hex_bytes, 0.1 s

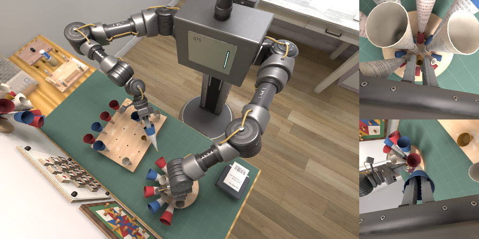R -190 731 268, 22 66 -72, -30 74 60, 10. L -63 842 25, -10 99 0, -3 0 100, 14. Base. Camera 925, -6 91 40, 100 7 0

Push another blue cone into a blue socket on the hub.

76C8059008A180B889E66800800800800800800EB1800800800
